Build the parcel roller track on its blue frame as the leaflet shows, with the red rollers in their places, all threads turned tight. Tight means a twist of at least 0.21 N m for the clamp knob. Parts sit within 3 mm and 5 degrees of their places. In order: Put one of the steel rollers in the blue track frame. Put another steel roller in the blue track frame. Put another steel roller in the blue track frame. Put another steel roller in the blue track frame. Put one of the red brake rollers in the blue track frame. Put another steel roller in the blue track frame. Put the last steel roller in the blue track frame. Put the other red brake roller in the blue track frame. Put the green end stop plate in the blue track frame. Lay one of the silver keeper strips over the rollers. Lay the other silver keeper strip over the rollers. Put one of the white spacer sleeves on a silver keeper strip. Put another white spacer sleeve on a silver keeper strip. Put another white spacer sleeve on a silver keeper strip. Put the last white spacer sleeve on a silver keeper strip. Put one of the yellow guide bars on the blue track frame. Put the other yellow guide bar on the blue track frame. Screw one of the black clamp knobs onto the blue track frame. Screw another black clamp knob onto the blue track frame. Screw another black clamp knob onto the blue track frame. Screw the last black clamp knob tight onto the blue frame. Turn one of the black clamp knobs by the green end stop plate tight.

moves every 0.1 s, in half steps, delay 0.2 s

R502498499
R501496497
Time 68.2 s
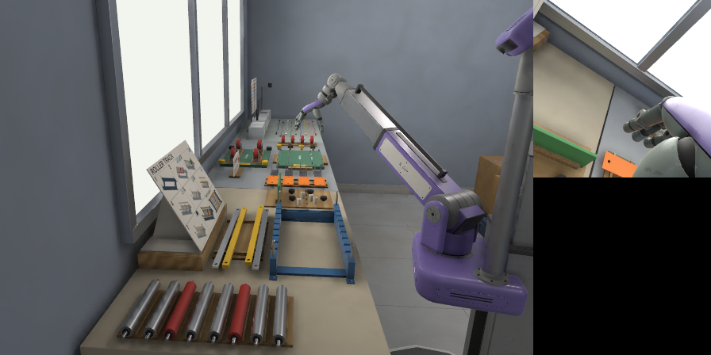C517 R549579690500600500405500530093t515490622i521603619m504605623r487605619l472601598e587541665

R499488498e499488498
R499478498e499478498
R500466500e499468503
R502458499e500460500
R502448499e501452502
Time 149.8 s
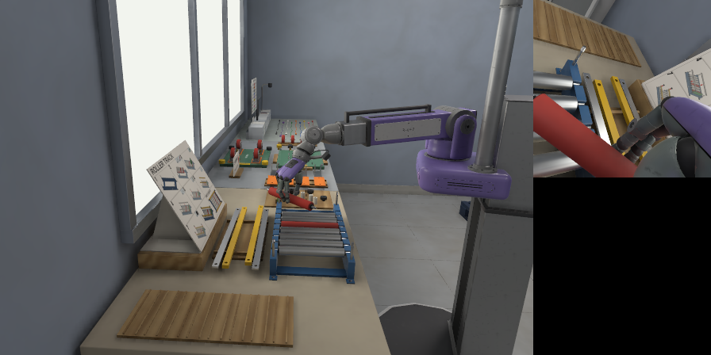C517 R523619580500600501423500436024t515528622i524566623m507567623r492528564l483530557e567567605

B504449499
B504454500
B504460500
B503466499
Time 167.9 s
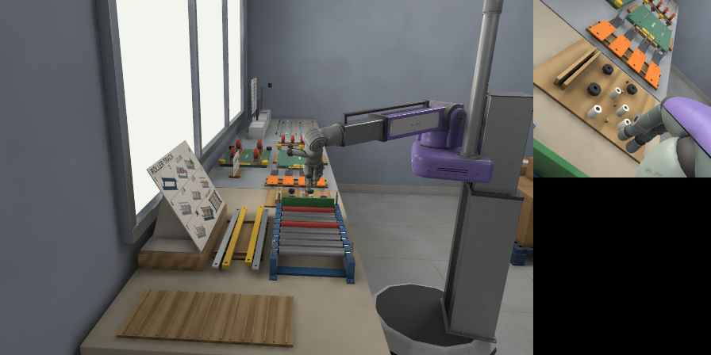C517 R543623622501600497512503599079t515500624i522596621m505593625r487561618l477550598e566570607

Rr501509497l500511495
Rm500501500r500506498l500507496 B502499500
B512496500
Rl500502499 B526492500
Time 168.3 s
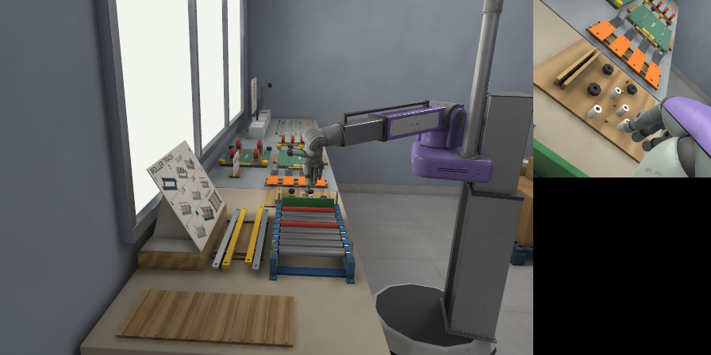C517 R543623622501600497512503599093t515490622i521603619m504604623r488602621l472597601e566570607

B540488500
B547486500
B549485500
B543487500
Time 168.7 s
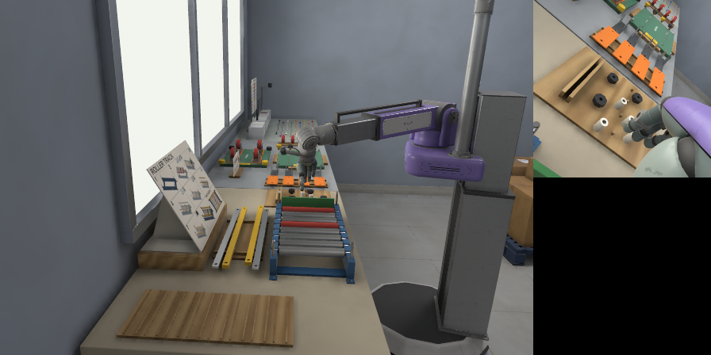C517 R535622628501600497512503599093t515490622i521603619m504605623r487606619l471602598e557570614

B533490500
B518494500
hold
hold
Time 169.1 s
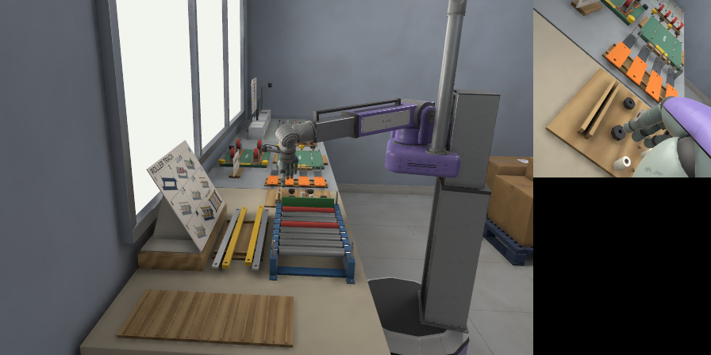C517 R519623639501600496512503599093t515490622i521603619m504605623r487606619l471602598e542570624

R503498501
hold
hold
hold
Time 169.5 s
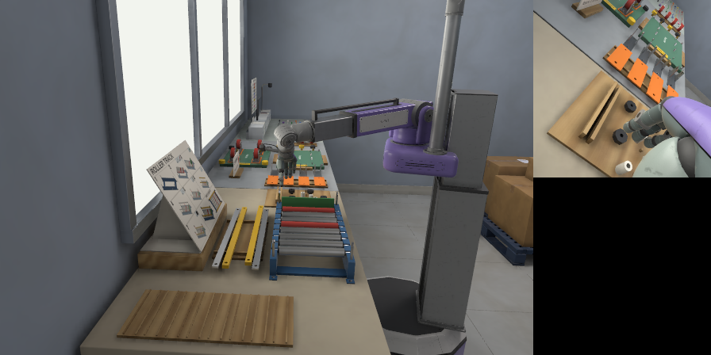C517 R519623640501600497512503599093t515490622i521603619m504605623r487606619l471602598e541570625

R501496502t500501500r500499500
R499486496500496500500t500504500i500497501m500496500r500496500l500498501
R494478489500490500500t500508500i500494502m500493500r500492500l500495503
R481488467501476502500t500510500i500491503m500490500r500490500l501493504
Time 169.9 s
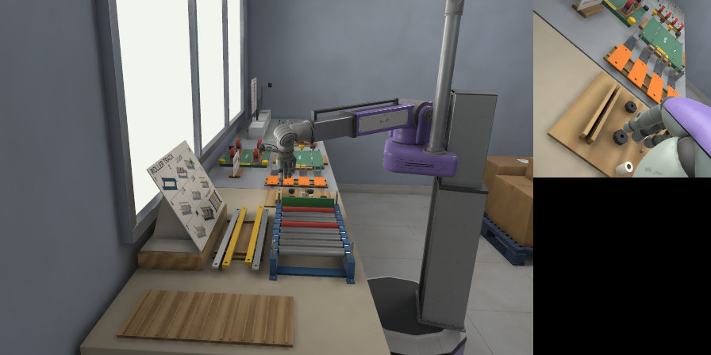C517 R518622640501600497512503599093t515491622i521603619m504605623r487605619l471602598e541570625

R464506443501460502500t500511500i500490503m500489500r500490500l501494503
R453518426501448502500t500511500i500489502m500489500r500490500l501493503
R448522419499442503500t500511500i500489501m500489500r500489500l500492503
R450524418499442503500t500510500i500489501m500489500r500489500l500491503
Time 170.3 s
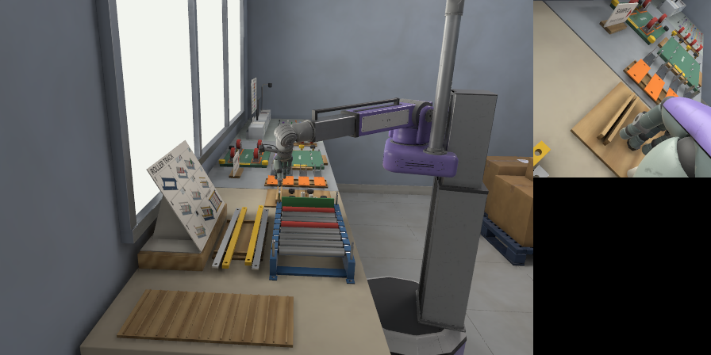C517 R513621632501600498492503600076t515502622i521593622m504593623r488593619l472594602e541568620

R450524416499440503500t500507500i500489500m500489500r500489500l500490503
R447524415499440503500t500506500i500489500m500489500r500489500l500492502
R448524417500440504500t500505500i500492500m500494500r500495500l500492502
R448524417500440504500t500506500i500497500m500494500r500495500l500497501
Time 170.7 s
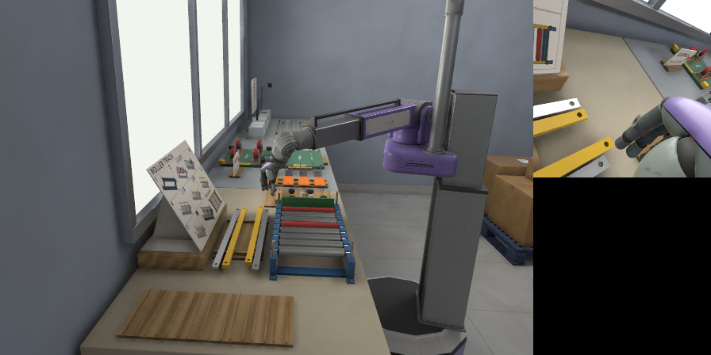C517 R502627615502600498453502588051t515514622i521579623m504579623r488579620l472583606e539573608

R450524416499440503500t500507500i500498500l500497501
R447524415499440503500t500499500i500497500l500496500
R448524417499440503500t500506498i500493499m500497499
R448524417499440503500t500501500i500499500m500500499
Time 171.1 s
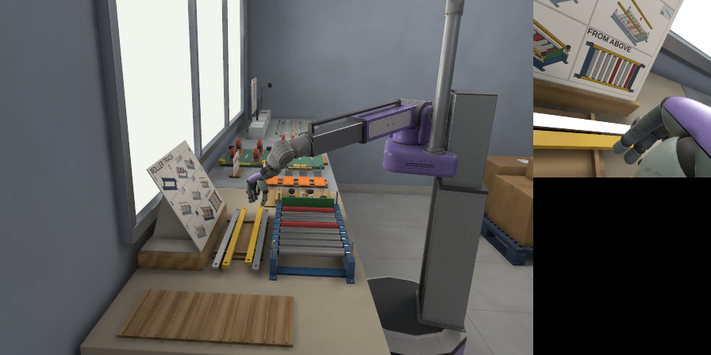C517 R491632598501600500421501561037t515521622i521573623m504572623r488573620l472577607e536577600

R451522420499442503500t500503500i500502500m500501500
R456522427498448501500
R462522439498456501500
R475524462496472501500
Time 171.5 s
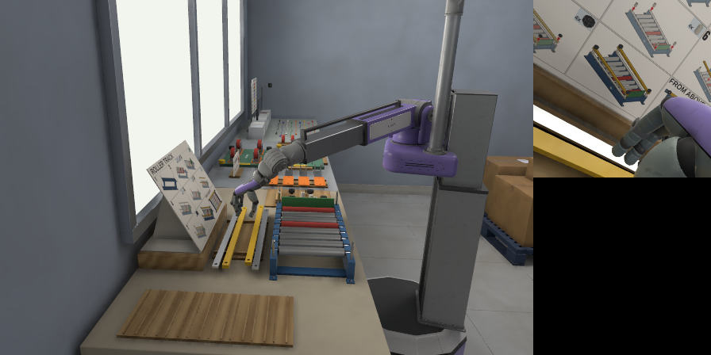C517 R481637581501600501403501525034t515523622i521571623m504572623r488573620l472574607e529582593

R491526486497488503500
R500518500
R503506501
hold
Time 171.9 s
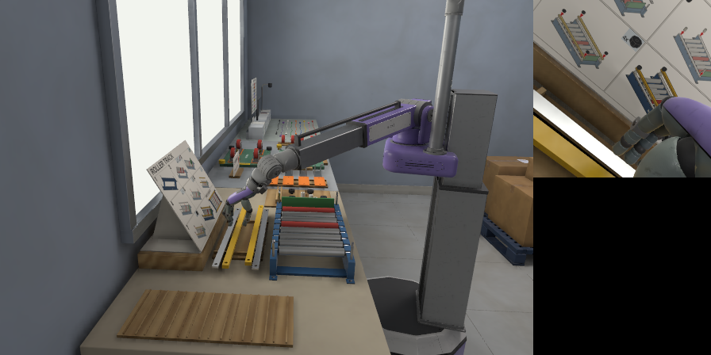C517 R476642574500600500400500508034t515523622i521572623m504572623r488573620l472574607e524587590

hold
R501510502
R501522502499498498500
R501526502
R501524502500500500500
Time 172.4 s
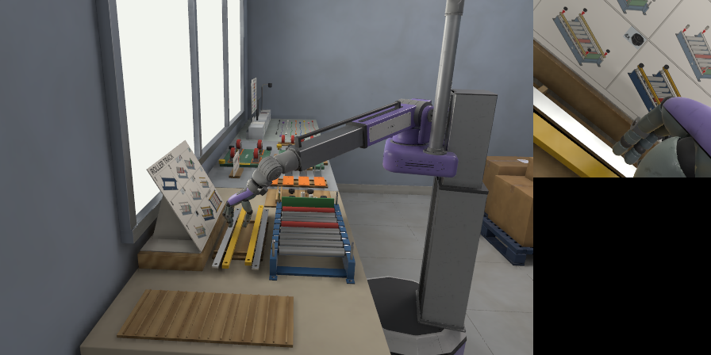C517 R476644574500600500400500509034t515523622i521572623m504572623r488573620l472574607e525589591

R501518502
R503510501
R503502501
hold
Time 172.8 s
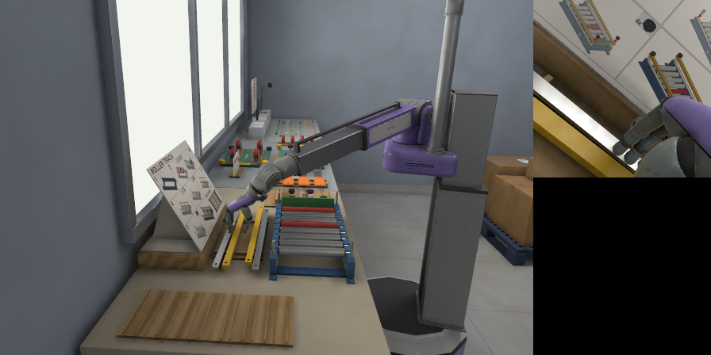C517 R476649574500600500400500508034t515523622i521572623m504572623r488573620l472574607e524593591

R504498500
R507498502
R509498501
R509498501
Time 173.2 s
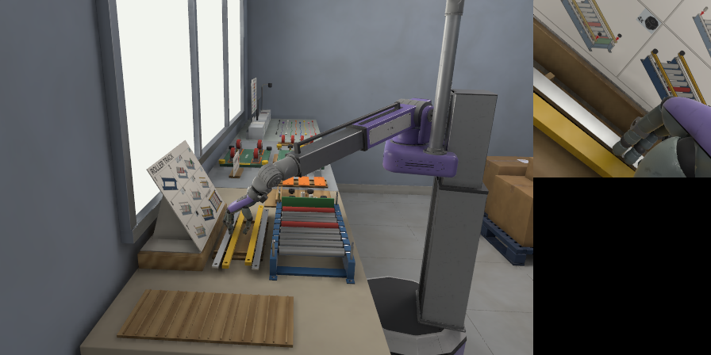C517 R477649574500600500400500508034t515523622i521572623m504573623r488573620l472574607e525594591

R506498500
R504496500t500501500i500498500m500498500r500498500l500495501
R501482502t500505500i500495500m500495500r500495500
R501468502i500495500m500494500r500495500
